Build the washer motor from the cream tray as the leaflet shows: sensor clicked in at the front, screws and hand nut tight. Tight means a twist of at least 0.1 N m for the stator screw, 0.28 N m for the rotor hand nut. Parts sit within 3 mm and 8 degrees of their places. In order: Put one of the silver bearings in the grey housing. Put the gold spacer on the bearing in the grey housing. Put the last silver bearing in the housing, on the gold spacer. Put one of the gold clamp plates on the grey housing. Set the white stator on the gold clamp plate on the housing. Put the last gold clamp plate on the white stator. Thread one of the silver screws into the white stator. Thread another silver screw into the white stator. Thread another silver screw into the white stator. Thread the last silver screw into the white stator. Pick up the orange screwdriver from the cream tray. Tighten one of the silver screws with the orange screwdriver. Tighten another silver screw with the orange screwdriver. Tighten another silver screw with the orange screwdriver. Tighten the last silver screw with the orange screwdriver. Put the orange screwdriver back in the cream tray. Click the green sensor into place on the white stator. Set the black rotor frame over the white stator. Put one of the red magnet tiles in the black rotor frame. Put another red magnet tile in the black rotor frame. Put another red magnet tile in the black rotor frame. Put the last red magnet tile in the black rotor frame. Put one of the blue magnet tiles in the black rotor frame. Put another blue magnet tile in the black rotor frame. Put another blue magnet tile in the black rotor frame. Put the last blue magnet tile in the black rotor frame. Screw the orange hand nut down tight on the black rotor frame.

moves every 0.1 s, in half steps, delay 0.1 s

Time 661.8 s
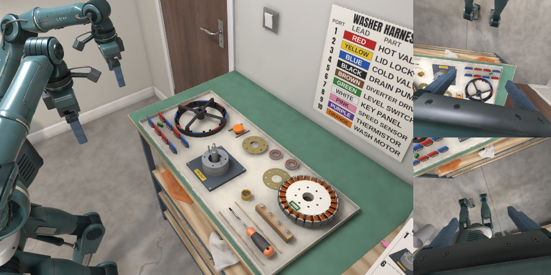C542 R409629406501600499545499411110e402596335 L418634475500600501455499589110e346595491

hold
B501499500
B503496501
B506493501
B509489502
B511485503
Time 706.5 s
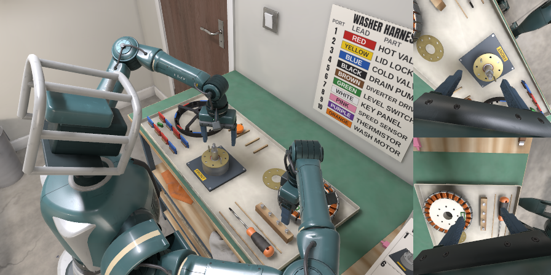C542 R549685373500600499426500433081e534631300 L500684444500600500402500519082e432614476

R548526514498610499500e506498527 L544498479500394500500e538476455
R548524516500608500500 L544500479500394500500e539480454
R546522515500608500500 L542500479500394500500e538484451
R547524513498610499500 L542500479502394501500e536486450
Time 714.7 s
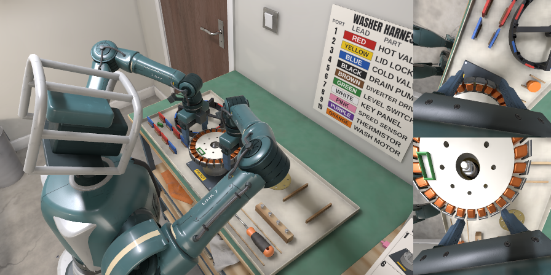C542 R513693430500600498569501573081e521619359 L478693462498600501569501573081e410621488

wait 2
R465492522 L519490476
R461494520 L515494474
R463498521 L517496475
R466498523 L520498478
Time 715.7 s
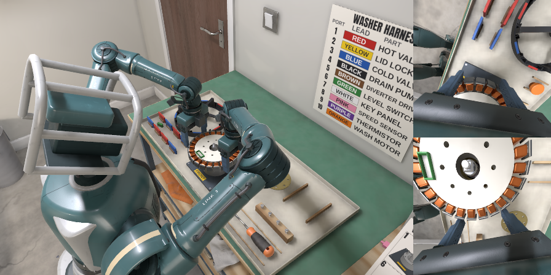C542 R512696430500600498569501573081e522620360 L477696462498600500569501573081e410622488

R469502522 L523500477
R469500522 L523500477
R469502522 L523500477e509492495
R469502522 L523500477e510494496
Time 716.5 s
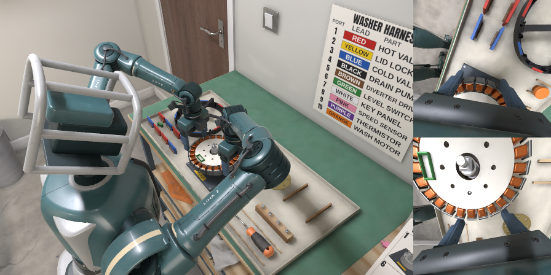C542 R512701430500600498569501573081e522622361 L477701462498600501569501573081e411622488

R469500522 L523500477
R469500522 L523500477
R469496522
hold
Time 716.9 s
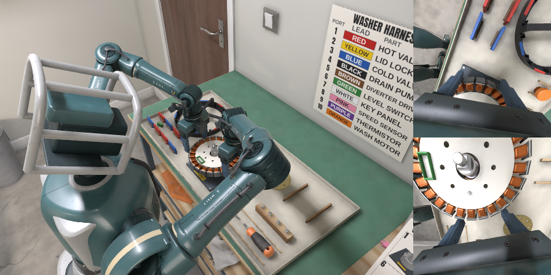C542 R512702430501600498569501573081e522622361 L477702462499600501569500573081e412623489

hold
R477494514 L513492484
R483492508 L506492492
R490492502 L502490496
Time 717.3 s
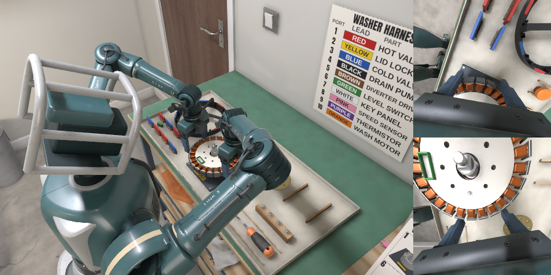C542 R512703430500600500569500573081e523622361 L477703462500600500569500572081e411623489

R494490498 L497490501
R497492497 L497492501
hold
hold
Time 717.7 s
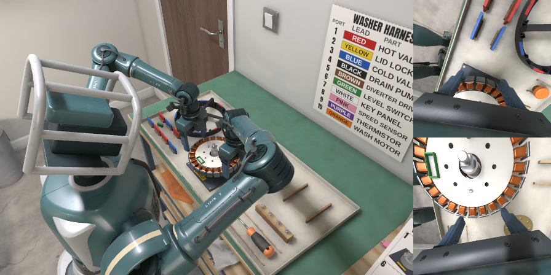C542 R511701429498600502569500573081e524622359 L476701462502600498568500573080e408624490

R499484502 L495484507
R504468502500498500530 L488468519
R525454502501492498500 L470462546500500500500
R552454500501486498500 L451466575501500503500e427532513
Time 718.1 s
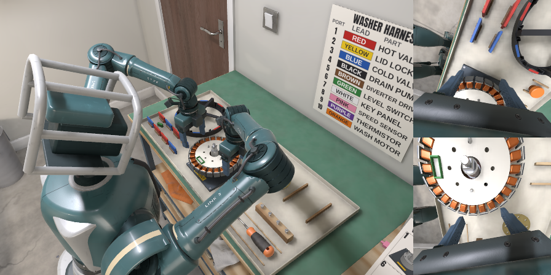C542 R512697430498600502568500574081e524621358 L474697465502600498568500573080e405624490

R584470501500478500500 L439468593e415544512
R604492501499472497500 L435468603501500503500e416552508
R613512500499470497500 L435468603e428548502
R606528501499470497500 L438470595503500503500
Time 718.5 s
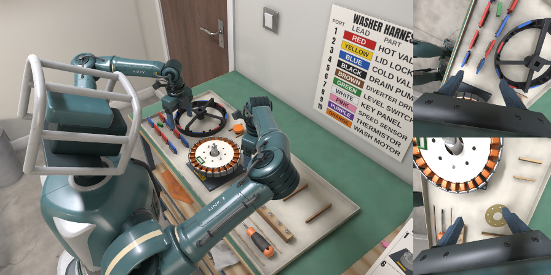C542 R530692430498600501554500584091e526623355 L462690485502600498568500573080e388632492

R584550501499476497500 L446474581
R558566501500484496500 L457478565
R532570501500490496500 L469486548
R514560502501496498500 L482490532
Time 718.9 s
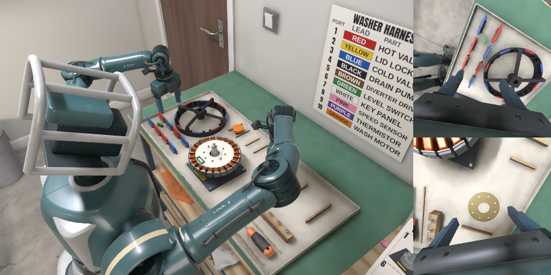C542 R547703430499600500540500591110e529634358 L451685501501600499568500573080e378639491

R504544502 L491494516
R502528501
R500514500
hold
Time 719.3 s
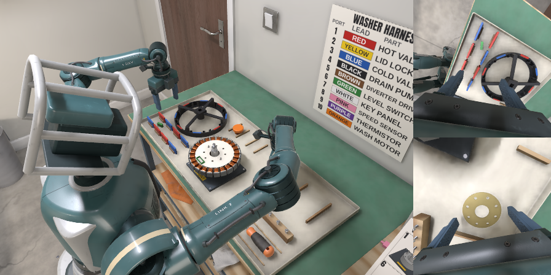C542 R548712430499600501540500592110e530639359 L450684504500600499568500573080e376640491

hold
hold
R500502500
R500506500
R501510498
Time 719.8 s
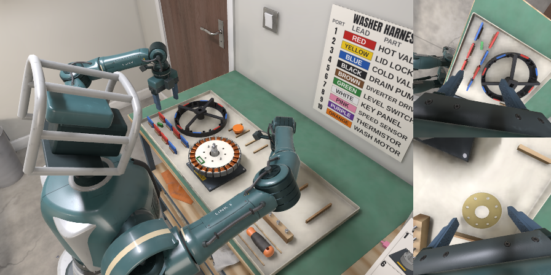C542 R548712430500600501540500592110e530639359 L450684504500600500568500573080e376639491

R498510499
R498510499
R500512500498498499500
R501512498
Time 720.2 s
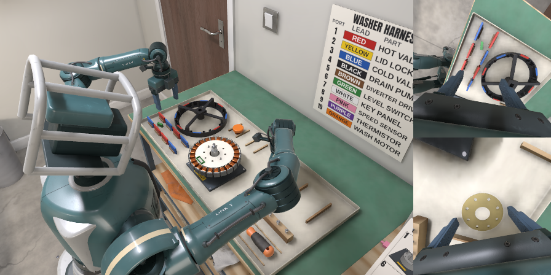C542 R547715430500600500540500592110e530640359 L450684504500600500568500573080e376639491

R500510500
R500510500
R500512500
R500512500
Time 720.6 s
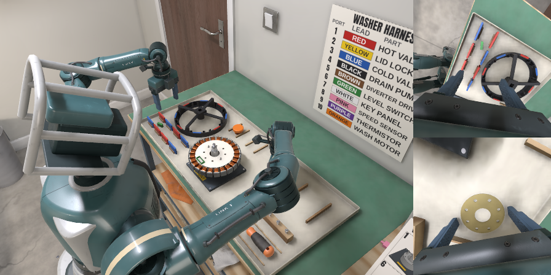C542 R547717430500600500539500592110e530642360 L450684504500600500568500573080e376639491

R500510500e497496503
R500510500e498498506
R500500500
hold
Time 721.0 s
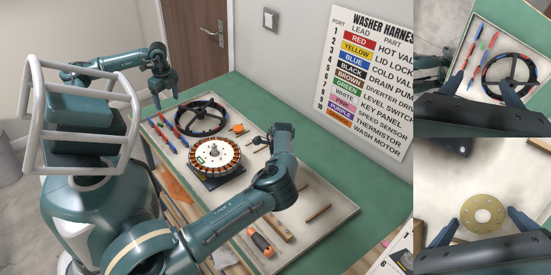C542 R547718430500600499539501592110e529642361 L450684504500600500568500573080e376639491

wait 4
R500502500
R500506500
R500510500500500500460
R500510500500500500460
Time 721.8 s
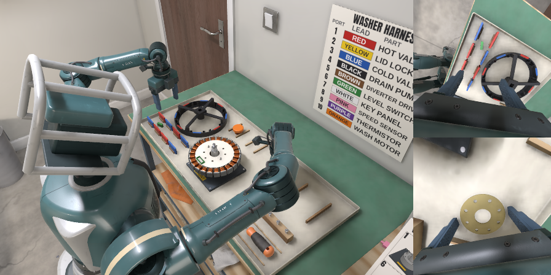C542 R547718430500600500539500592110e530641361 L450684504500600500568500573080e376639491

R500510500500500500460
R500510500502500501460
R500510500502500501490
R500510500500500500490
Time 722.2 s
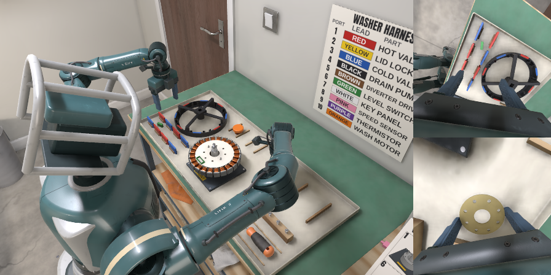C542 R547718430500600500539500592096e530641360 L450684504500600500568500573080e376639491

R500510500500500500490
R500506500
R500500500
hold
hold
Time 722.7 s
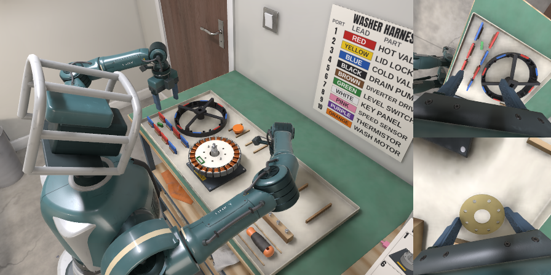C542 R547718429500600500539500592096e530641360 L450684504500600500568500573080e376639491

R500480500
R500456500
R502422501
R500398500
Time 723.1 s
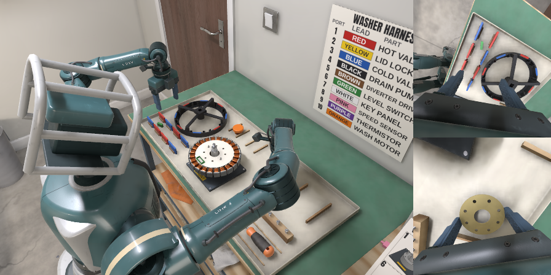C542 R547712429500600500539500592096e530639360 L450684504500600500568500573080e376639491

R500380500
R490376502
R454404515
R414440529
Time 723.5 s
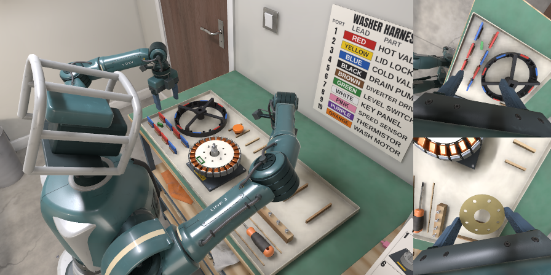C542 R546687430500600500539500592096e527628358 L450684504500600500568500573080e376639491

R385474536
R378490537
R373498539
R374500540502498501500
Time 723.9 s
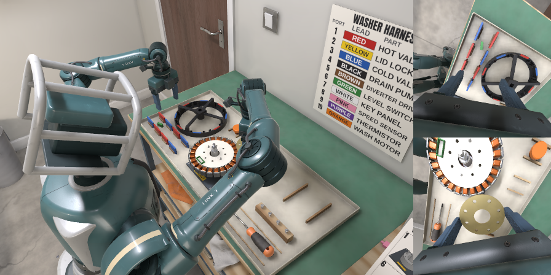C542 R522682438501600500539500592096e521621362 L450684504500600500568500573080e376639491

R380506538
R392514535
R424536524
R460556513
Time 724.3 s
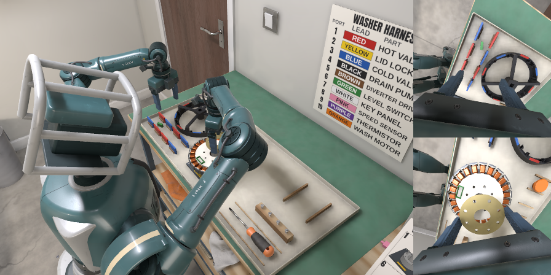C542 R498684445501600500538499592096e512619371 L450684504500600500568500573080e376639491

R488554503
R497538501
R500518500
hold
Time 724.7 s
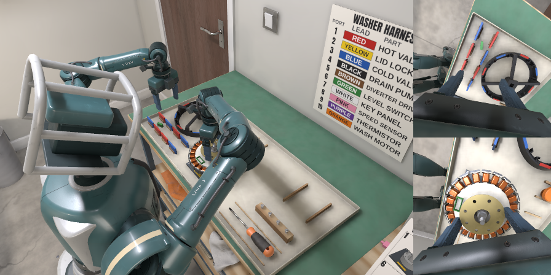C542 R495694446500600501538499592096e511623375 L450684504500600500568500573080e376639491

hold
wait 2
R500502500499500502500
R499506502
R499510502
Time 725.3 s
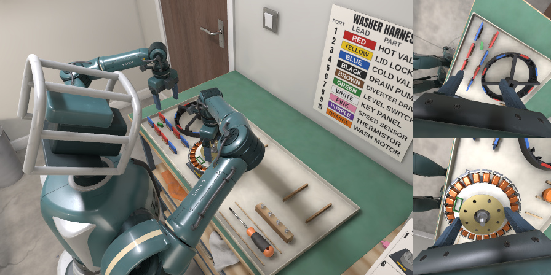C542 R495695446500600500538500592096e512624375 L450684504500600500568500573080e376639491

R498510499
R499510497
R500510500
R500510500
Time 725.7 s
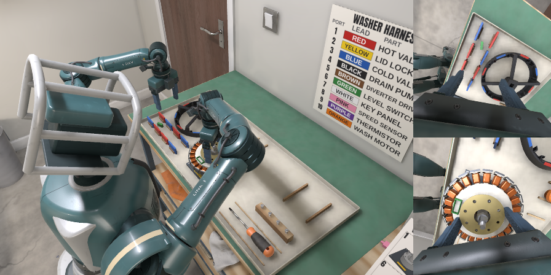C542 R495697446500600500538500592096e512625375 L450684504500600500568500573080e376639491

R500508500
hold
hold
R500502500500500500511
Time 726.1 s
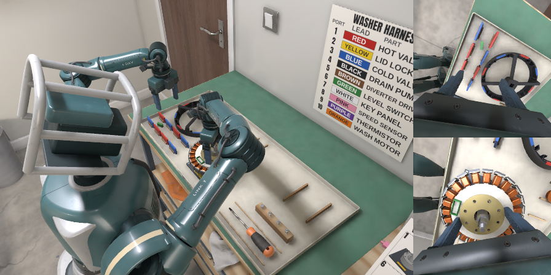C542 R495698446500600500538500592096e512625376 L450684504500600500568500573080e376639491

hold
hold
hold
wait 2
R500482500
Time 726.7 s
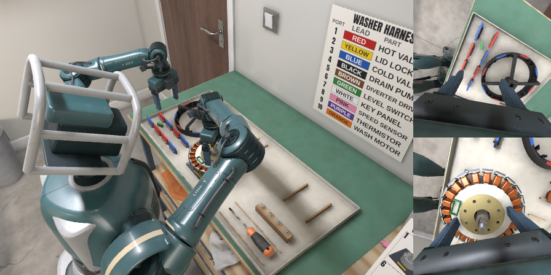C542 R495698446500600500538500592107e512625376 L450684504500600500568500573080e376639491

R501462498500498500500
R505434493500490500500
R511424483500476500460
R529444462500444500460
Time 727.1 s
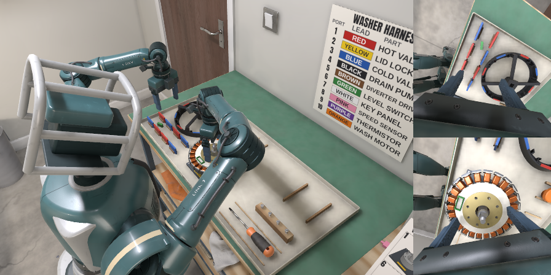C542 R495691446500600500535500594107e512622374 L450684504500600500568500573080e376639491

R543476440500414500460
R550496428502400501500e556502430
R551500426500396500500
R552500429500394500500
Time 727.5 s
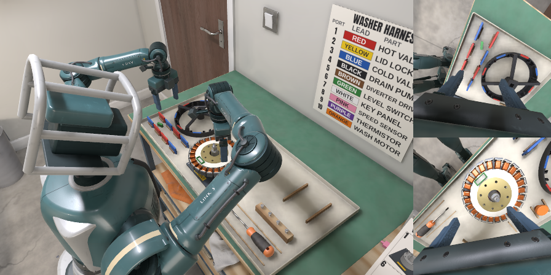C542 R503683435500600500482500598107e520620362 L450684504500600500568500573080e376639491

R552500429500394500460
R551500426500394500460
R551500426501394498460
R550500428501396498460
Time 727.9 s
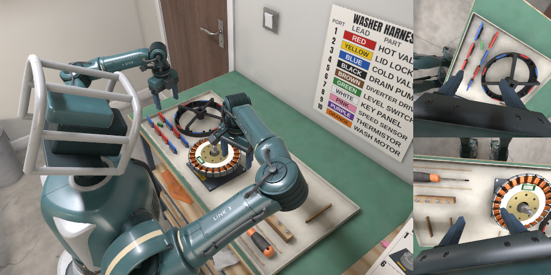C542 R514683419499600500418500557076e530624346 L450684504500600500568500573080e376639491

R552500429500396500460e523520425
R551500430500396500466e519520425
R549506432500400500500e515524428
R535538448500424500500
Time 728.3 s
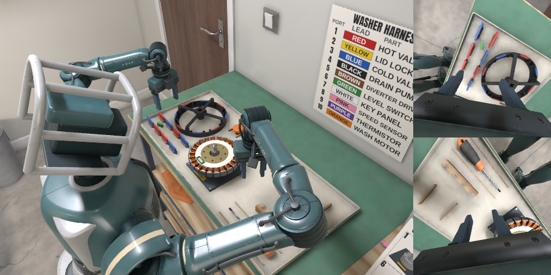C542 R525683404500600500401500483040e536629330 L450684504500600500568500573080e376639491

R523568466500452500500
R511580485500476500500
R503572497
R500554500
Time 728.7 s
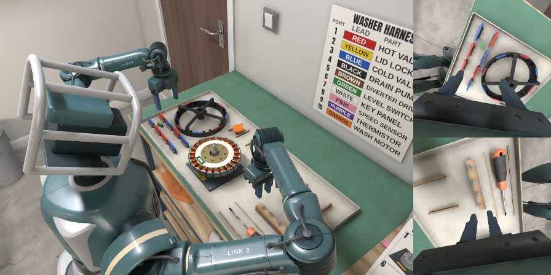C542 R530695396500600500416500446024e539637321 L450684504500600500568500573080e376639491

R499534502
R500516500
hold
hold
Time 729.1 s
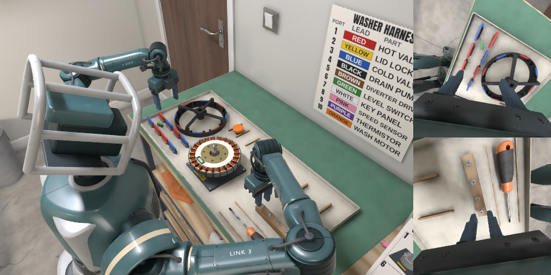C542 R530703396500600500416500446024e539641322 L450684504500600500568500573080e376639491

R500514500
R502528501
R502530501498502499500
R501524503
